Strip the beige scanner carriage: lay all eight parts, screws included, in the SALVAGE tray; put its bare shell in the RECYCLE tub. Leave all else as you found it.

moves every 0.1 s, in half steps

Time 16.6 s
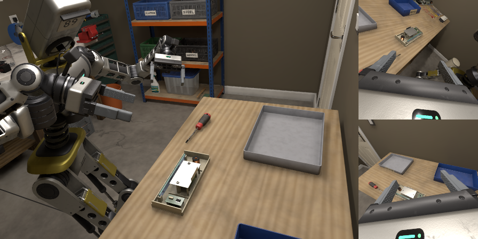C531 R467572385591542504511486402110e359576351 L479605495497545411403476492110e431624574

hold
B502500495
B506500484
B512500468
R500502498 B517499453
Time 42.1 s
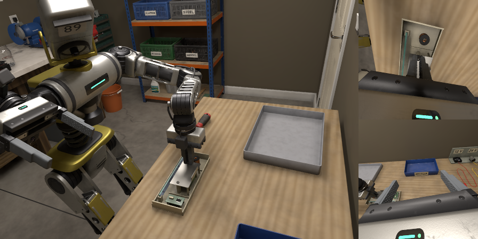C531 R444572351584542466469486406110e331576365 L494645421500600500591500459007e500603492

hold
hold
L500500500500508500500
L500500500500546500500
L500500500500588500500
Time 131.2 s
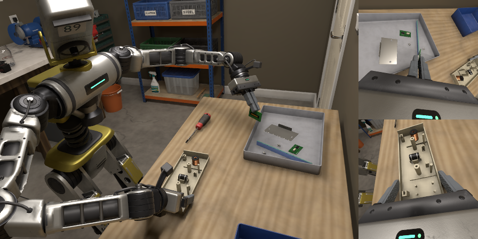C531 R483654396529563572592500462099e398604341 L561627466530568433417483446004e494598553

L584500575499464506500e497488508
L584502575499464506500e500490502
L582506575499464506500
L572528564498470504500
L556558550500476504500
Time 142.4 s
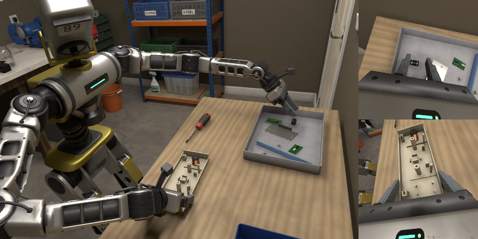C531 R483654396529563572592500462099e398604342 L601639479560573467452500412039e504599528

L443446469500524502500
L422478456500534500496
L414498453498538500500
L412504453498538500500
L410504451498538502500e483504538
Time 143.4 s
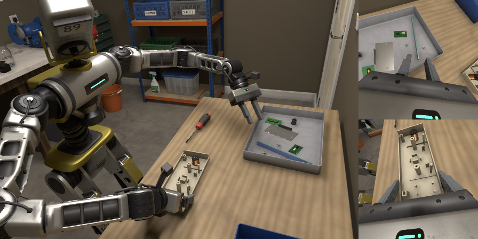C531 R483654396529563572592500462099e398604341 L555634456527572436408500460035e497599548

L410502453498538500500
L410504455500538500500
L408502455500538500500
L410502457500538500500
L410502457498538502500
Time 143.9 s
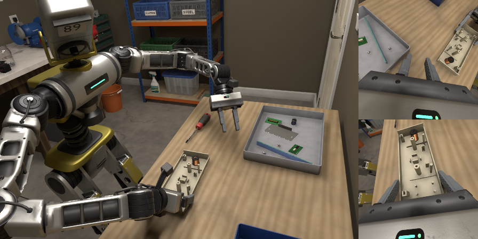C531 R483654396529563572592500462099e398604341 L531634444504572430400500494035e497601547

L410502457498538502500
L410500459500538500500
L410502459500538500500
L410504459498538500500
L415510463500536500500
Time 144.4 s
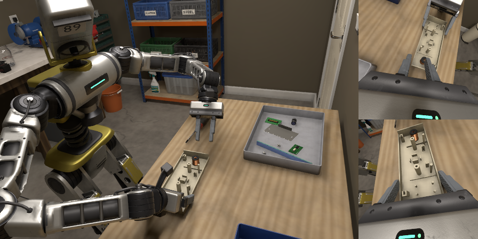C531 R483654396529563572592500462099e398604341 L506635433480571432404500529035e499604541

L440526473500526500500
L467538485500514502500
L487528493
hold
L502502500500500500500
hold
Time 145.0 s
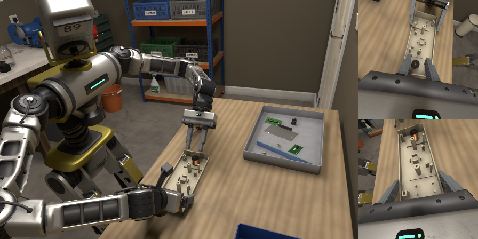C531 R483654396529563572592500462099e398604341 L499640430473571435408500538035e499608536

hold
L502526498
L504550498
L502554500
L502540500
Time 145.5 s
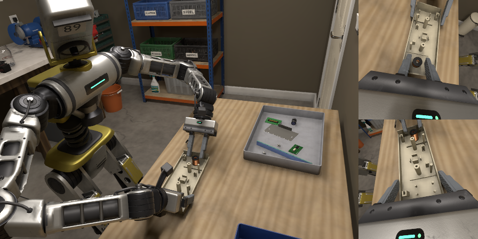C531 R483654396529563572592500462099e398604341 L500649430473571435408500538035e498611536

L500524500
hold
L502504498
L502502498500500500465
hold
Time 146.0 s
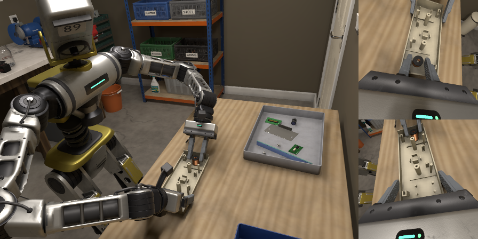C531 R483654396529563572592500462099e398604341 L500651430473571435408500538024e497612536

hold
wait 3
L500494500
L500486500
L502470500
L502456500
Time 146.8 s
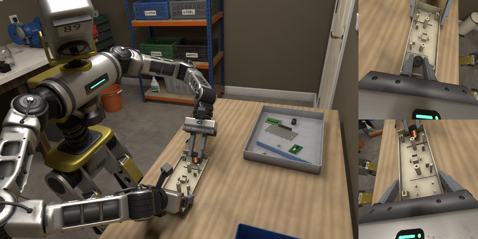C531 R483654396529563572593500462099e398604342 L500647430473571435408500538024e498611536

L502454500e510472501
L502458498e508476501
L502474500
hold
hold
hold
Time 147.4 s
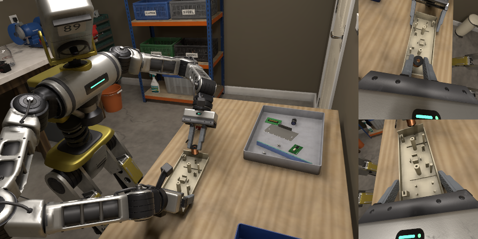C531 R483654396529563572593500462099e398604342 L500640430473571435408500538024e499607537

R498510498 L512474503500496500500
R498502498 L531450507500492500500
L564456521500482500500
R500502500496500500511 L595478530500470500500
R500502500 L611494537500464500500
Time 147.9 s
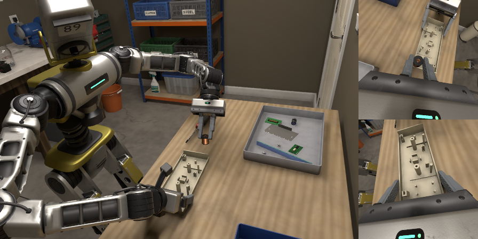C531 R482654396529563572592500462108e398604341 L512632435482571432403500525024e500603540

L616498539500464500500
L616500539500466500500
R500494500 L614502539500466500500
R502470500500502500500 L614502539500464498500
R502446502500504500500 L614500541500464498500
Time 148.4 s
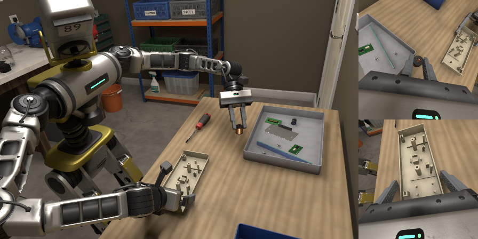C531 R483651396530564571592500461110e397602341 L543632445504571429400500493024e499601542

R507444509498514502500 L614500541500464500500
R512454519498528504460 L612504541500466500500
R514470525500534504460 L603520538500468498500
R514484525498536504460 L591540533502470498500
R516494525498538504460 L556566519502482500500
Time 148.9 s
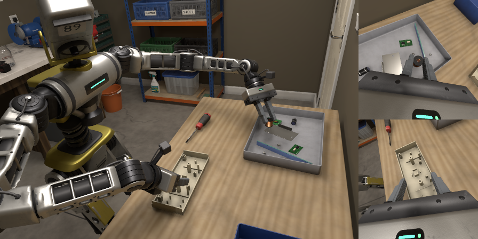C531 R485641401543567561580502441065e395597340 L572636456526571434407500464024e501601537

R516496525498538502461 L523584506500492500500
R514498525498538504500 L504572502
R512500525500538504500 L498546498
R514500523500538504500e531502506 L498522500
R512502523498538504500 L498510500
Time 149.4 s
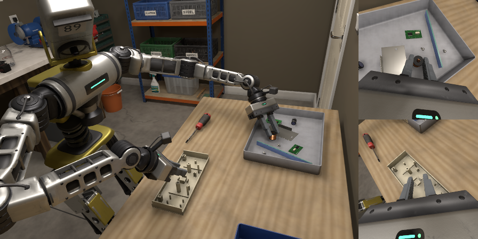C531 R489640408559569542555503417026e400596340 L574650457528571435408500460024e500607534

R514500523498538502500 L500504500
R514500523498540502500
R514500521498540504500
R512500521498538504500
R512500523498538504500
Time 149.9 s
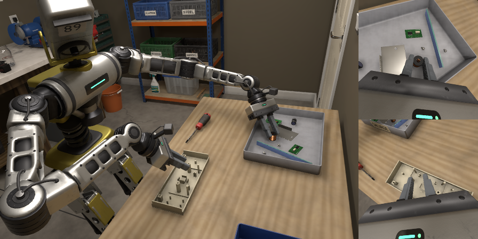C531 R493640414568572517523502403026e414603345 L574651457528571435408500460024e500607534

R510500523498538504500
R510500521498538502500
R510500521498538502500e568514549
R510502521498538504500
R508500519498534504500 L500500500500500500513
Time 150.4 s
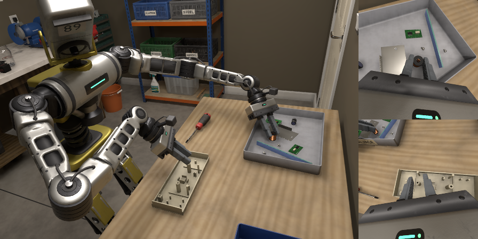C531 R495640420567574492487501401026e432608358 L574651457528571435408500460024e500607534

R503502514498520502500
hold
hold
hold
R500500500
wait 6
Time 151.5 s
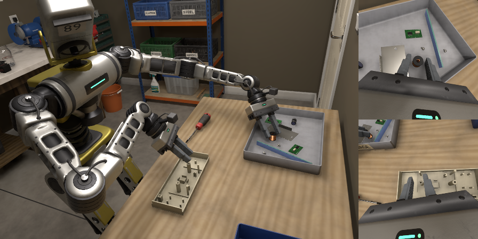C531 R496641422566574486479500402026e436609362 L574651457528571435408500460037e500607534

R498518498 L498476502
R498536494500502502500 L498450502
R498540496 L496426502
R498532498 L488416503
R498520500 L467422513
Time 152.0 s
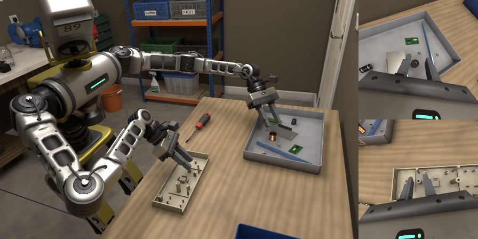C531 R495648421565575485478500402026e434613362 L573637457528571435408500460037e501601537

R500508500 L442436523500500500540
L426452530500500500540
R500500500 L420462531500502500540e468476573
L418468529500502500537
L420468529
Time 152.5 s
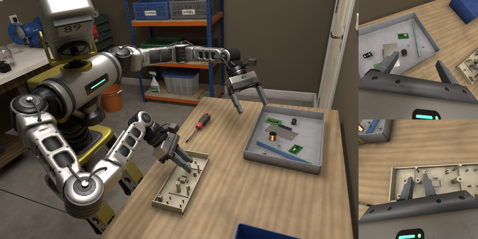C531 R495649421565575485478500402026e434614362 L554624464529571435408501460110e494595555

L436476523
L453484518
L477492508
L492498503
hold
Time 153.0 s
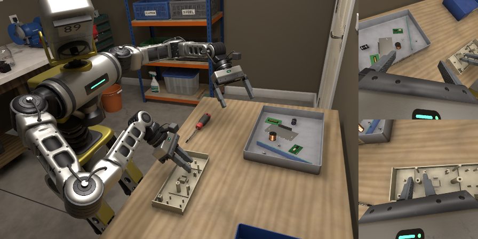C531 R495649421565575485478500402026e434614362 L544619468528571435408500460110e488592563

R500500500500500500474 L500500500
hold
hold
hold
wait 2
R500484500
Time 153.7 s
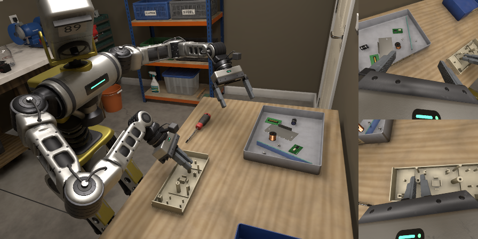C531 R495649421565575485478500402012e434614362 L544619468528571435408500461110e488592563

R500468500
R500450500
R500440500
R500442500e516468501
R500456502e512474497
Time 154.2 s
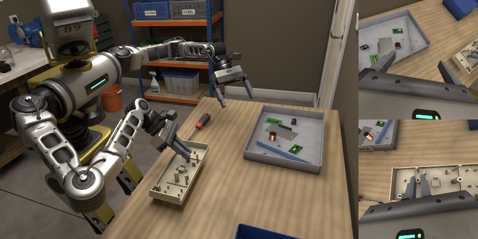C531 R495636421565575486478500402012e437608361 L544619468528571435408500461110e488592563

R500476500
hold
hold
hold
R505476490
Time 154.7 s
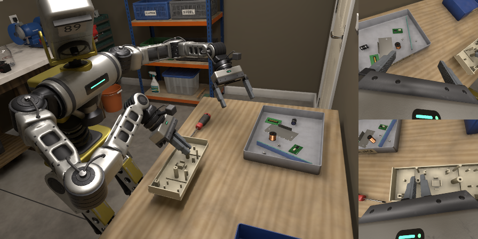C531 R495633421565575486478500402012e438606361 L544619468528571435408500461110e488592563

R512454471
R523462440
R535484413
R540496398
R540498398
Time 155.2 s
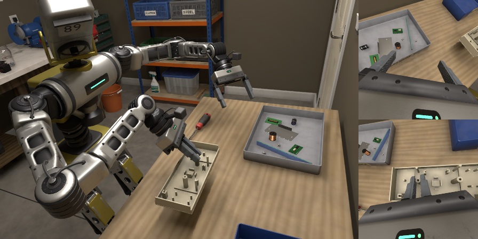C531 R503627401565575486478500402012e428601352 L544619468528571435408500461110e488592563

R540498398
R540500398498498500500
R540500398
R538500399e473486484
R538498399e479486488
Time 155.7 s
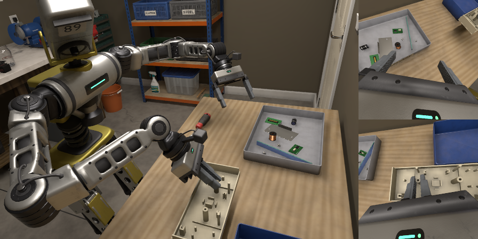C531 R514627373565575486479500402012e418598346 L544619468528571435408500461110e488592563

R540498398e487492493
R540498398e500492498
R540498400
R540498400
R540498400
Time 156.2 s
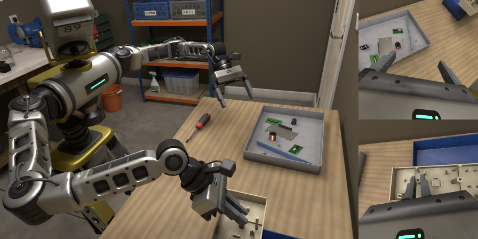C531 R525627346565575486479500402012e418596346 L544619468528571435408500461110e488592563

R540498400
R538504405
R533530417500498500500
R527558438
R515578467498500500500
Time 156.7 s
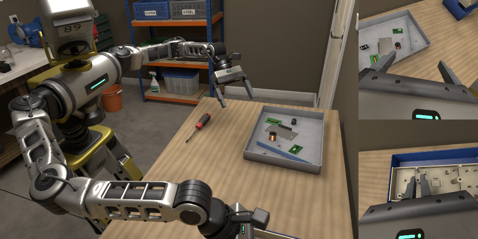C531 R534635324565575488480501402012e428597351 L544619468528571435408500461110e488592563

R505580492
R500566502
R500544504
R500522504
hold
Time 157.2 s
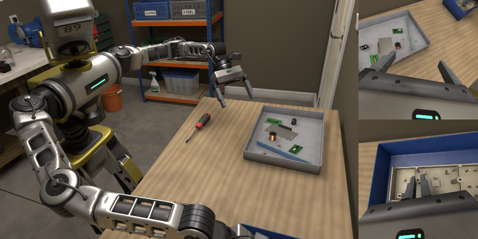C531 R534648324565575487480500402012e430603354 L544619468528571435408500461110e488592563

hold
hold
R500502500500500500514
hold
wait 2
R500496500
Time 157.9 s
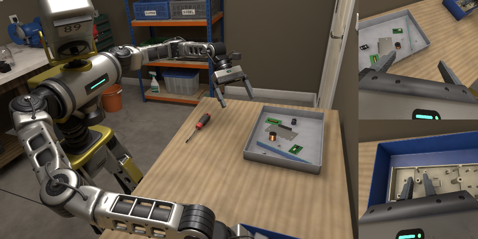C531 R534648324565575487480500402026e430603354 L544619468528571435408500461110e488592563

R500476500
R500450500
R498424502
R491412507
R471416516
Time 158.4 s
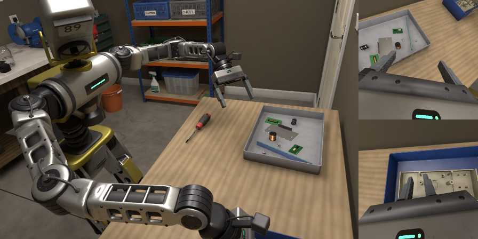C531 R533633324565575487480500402026e428597351 L544619468528571435408500461110e488592563

R450432530500500498540
R435448539500500496540
R428460546500500494540
R426466548500500496540
R428468546500500496539
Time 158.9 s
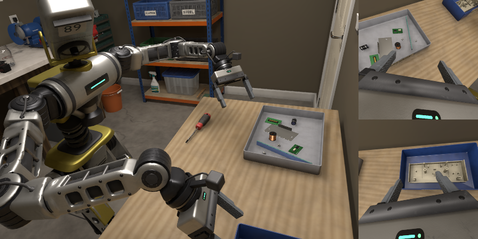C531 R516619335568572485479499402101e408594342 L544619468528571435408500461110e488592563

R441474539
R458484528502498498500
R479492516
hold
hold
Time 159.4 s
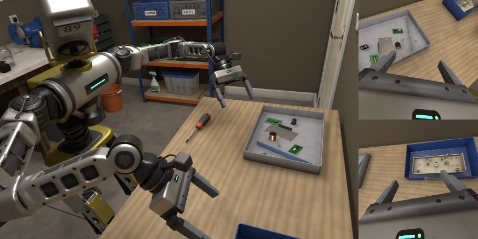C531 R507615341569571486480500402110e399592339 L544619468528571435408500461110e488592563

hold
hold
hold
hold
hold
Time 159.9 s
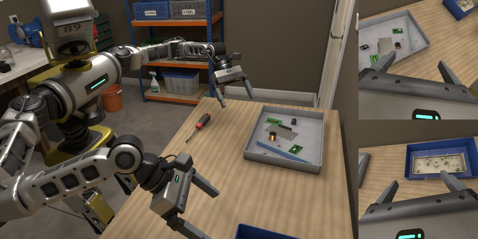C531 R507615341569571486480500402110e399592339 L544619468528571435408500461110e488592563

hold
hold
hold
hold
hold
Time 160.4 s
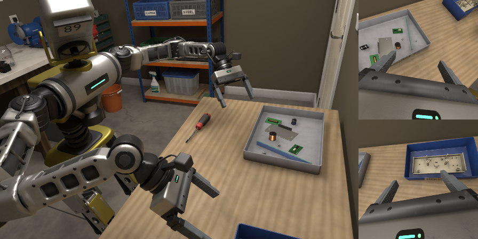C531 R507615341569571486480500402110e399592339 L544619468528571435408500461110e488592563

done
